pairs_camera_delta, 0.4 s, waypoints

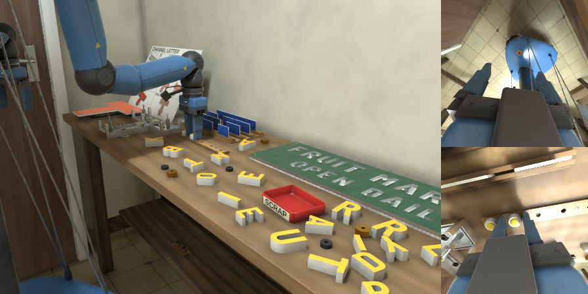R -86 -43 1207, 1 95 31, 58 25 -77, 37. L -678 -138 1235, 1 95 31, 95 10 -31, 94. Base. Camera 360, -1 -95 -32

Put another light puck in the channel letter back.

R: position x=+0 y=+0 z=+0 rotation rx=+0.2 ry=+0.4 rz=+0.0 grip=-37 | L: position x=+0 y=+0 z=+0 rotation rx=+0.2 ry=+0.6 rz=+0.2 | base forward=+0 left=+0 turn_left=+0.0
